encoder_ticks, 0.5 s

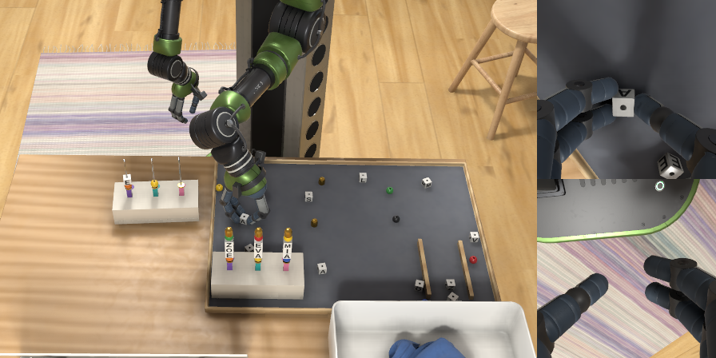R joints -21 -12 37 14 -64 10, 74 -198 548, 0 -1 -100, 100 0 0, 27, tips 0 -23 145, 12 22 147, -12 22 147. L joints 10 3 88 -40 -91 -90, 465 357 845, 0 0 -100, -18 98 0, 10, tips 0 13 145, 12 -15 146, -12 -15 147. Torso joints 726. Base. Camera 1283 1043 2102, -54 -42 -73, -63 78 2
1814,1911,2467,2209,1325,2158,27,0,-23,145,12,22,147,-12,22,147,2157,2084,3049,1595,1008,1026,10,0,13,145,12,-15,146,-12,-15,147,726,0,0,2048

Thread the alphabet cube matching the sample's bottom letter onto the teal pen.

1814,1911,2466,2209,1326,2158,27,0,-23,146,12,21,147,-12,21,147,2156,2079,3105,1594,981,977,0,0,5,142,12,-10,145,-12,-7,144,726,0,0,2048
